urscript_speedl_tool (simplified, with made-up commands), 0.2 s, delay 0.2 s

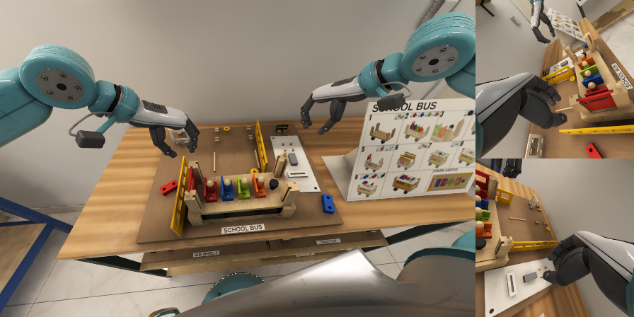R 206 269 338, 0 100 1, -67 0 74, 23, tips 15 28 125, 24 66 125, 6 66 125. L -140 288 271, 2 100 1, -86 3 -52, 29, tips 15 -25 125, 24 -69 125, 6 -69 125. Base. Head -16 50. Camera 483, 0 77 64, 100 0 0

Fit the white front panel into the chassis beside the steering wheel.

right: speedl(in_tool([0.000, 0.000, 0.000, 0.00, 0.00, 0.00]), a=5)
right: rq_move(192)
right: set_thumb([0.000, 0.000, 0.000])
right: set_index([0.000, 0.000, 0.000])
right: set_middle([0.000, 0.000, 0.000])
left: speedl(in_tool([-0.190, -0.078, 0.017, 0.04, -0.03, -1.03]), a=5)
left: rq_move(179)
left: set_thumb([0.000, 0.000, 0.000])
left: set_index([0.000, 0.000, 0.000])
left: set_middle([0.000, 0.000, 0.000])
set_base([0.000, 0.000, 0.00])
set_head([0.00, 0.00])
